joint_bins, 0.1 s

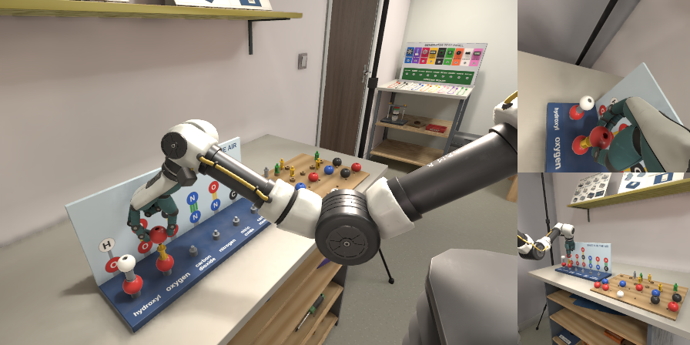R joints 44 -5 75 12 -85 -25, 637 -137 141, 0 0 -100, 87 50 0, 30, tips 14 25 124, 24 69 125, 6 70 125, -10 43 56, -22 41 51. Torso joints 402. Base. Camera 280 228 520, 29 -84 -46, -95 -32 -2

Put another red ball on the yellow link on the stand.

127 128 128 128 129 128 39 128 128 128 128 128 128 128 128 128 128 128 128 128 128 128 128 128 128 128
